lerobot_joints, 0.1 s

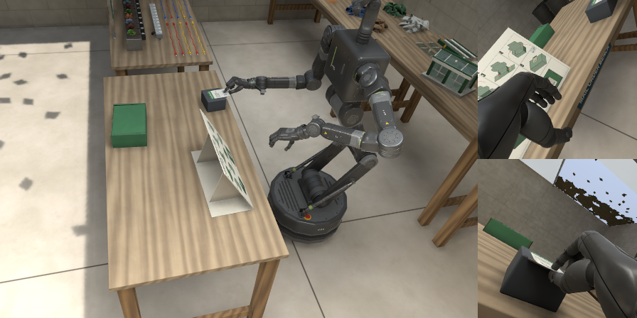R joints 0 12 7 85 -58 16 74, 545 -298 78, 81 14 -57, 57 2 82, 0, tips 15 41 124, 16 57 126, 6 44 69, -10 40 61, -21 40 55. L joints 35 77 -56 123 56 -33 18, 398 253 150, 14 -10 -98, -81 56 -18, 50, tips 15 -14 125, 21 -79 126, 4 -79 126, -12 -80 122, -27 -82 109. Torso joints 375. Base. Camera 964 1479 1324, -21 -69 -70, -97 21 9
{"right_j1.pos": 0.4, "right_j2.pos": 12.4, "right_j3.pos": 7.1, "right_j4.pos": 85.1, "right_j5.pos": -57.6, "right_j6.pos": 15.8, "right_j7.pos": 73.6, "right_grip.pos": 0, "right_thumb_x.pos": 15.2, "right_thumb_y.pos": 41.5, "right_thumb_z.pos": 123.7, "right_index_x.pos": 15.9, "right_index_y.pos": 56.6, "right_index_z.pos": 125.9, "right_middle_x.pos": 6.4, "right_middle_y.pos": 43.8, "right_middle_z.pos": 69.4, "right_ring_x.pos": -9.8, "right_ring_y.pos": 40.1, "right_ring_z.pos": 61.2, "right_little_x.pos": -21.0, "right_little_y.pos": 40.1, "right_little_z.pos": 55.4, "left_j1.pos": 34.8, "left_j2.pos": 76.7, "left_j3.pos": -56.2, "left_j4.pos": 123.3, "left_j5.pos": 55.5, "left_j6.pos": -33.3, "left_j7.pos": 18.5, "left_grip.pos": 52, "left_thumb_x.pos": 14.9, "left_thumb_y.pos": -14.2, "left_thumb_z.pos": 124.6, "left_index_x.pos": 21.2, "left_index_y.pos": -79.0, "left_index_z.pos": 125.5, "left_middle_x.pos": 4.4, "left_middle_y.pos": -79.2, "left_middle_z.pos": 125.6, "left_ring_x.pos": -12.1, "left_ring_y.pos": -79.6, "left_ring_z.pos": 122.0, "left_little_x.pos": -27.4, "left_little_y.pos": -81.7, "left_little_z.pos": 109.5, "t1.pos": 375.2, "forward.pos": 0.0, "left.pos": 0.0, "turn_left.pos": 0.0}

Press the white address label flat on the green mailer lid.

{"right_j1.pos": 0.3, "right_j2.pos": 13.2, "right_j3.pos": 6.1, "right_j4.pos": 85.2, "right_j5.pos": -57.8, "right_j6.pos": 14.7, "right_j7.pos": 74.6, "right_grip.pos": 0, "right_thumb_x.pos": 15.9, "right_thumb_y.pos": 46.9, "right_thumb_z.pos": 122.0, "right_index_x.pos": 17.2, "right_index_y.pos": 47.0, "right_index_z.pos": 122.8, "right_middle_x.pos": 6.4, "right_middle_y.pos": 43.8, "right_middle_z.pos": 66.5, "right_ring_x.pos": -9.8, "right_ring_y.pos": 40.1, "right_ring_z.pos": 59.5, "right_little_x.pos": -21.0, "right_little_y.pos": 40.0, "right_little_z.pos": 53.4, "left_j1.pos": 34.9, "left_j2.pos": 76.7, "left_j3.pos": -56.2, "left_j4.pos": 123.3, "left_j5.pos": 55.5, "left_j6.pos": -33.3, "left_j7.pos": 18.4, "left_grip.pos": 52, "left_thumb_x.pos": 15.0, "left_thumb_y.pos": -13.9, "left_thumb_z.pos": 124.6, "left_index_x.pos": 21.2, "left_index_y.pos": -79.1, "left_index_z.pos": 125.5, "left_middle_x.pos": 4.4, "left_middle_y.pos": -79.3, "left_middle_z.pos": 125.6, "left_ring_x.pos": -12.1, "left_ring_y.pos": -79.8, "left_ring_z.pos": 122.1, "left_little_x.pos": -27.4, "left_little_y.pos": -81.8, "left_little_z.pos": 109.5, "t1.pos": 375.1, "forward.pos": 0.0, "left.pos": 0.2, "turn_left.pos": 0.0}
